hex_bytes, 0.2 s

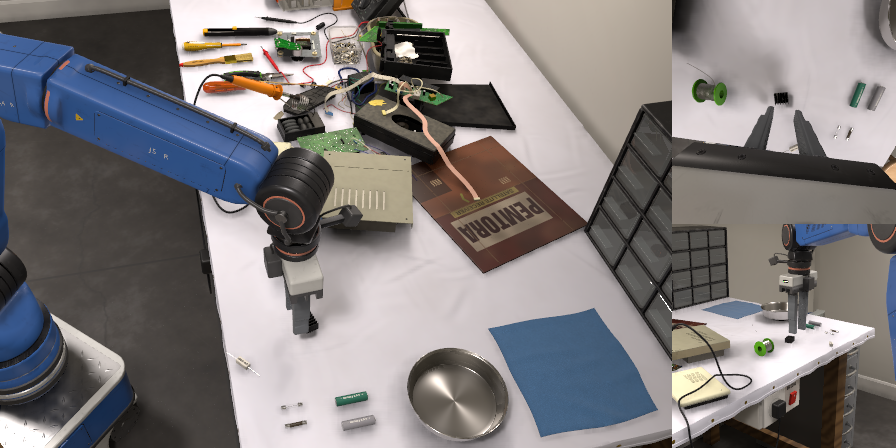R -24 880 630, 1 100 0, 27 0 -96, 38. Camera 928, 3 73 69, 100 -4 0

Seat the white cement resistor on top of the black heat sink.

74F8478037FE7FE9C1B45
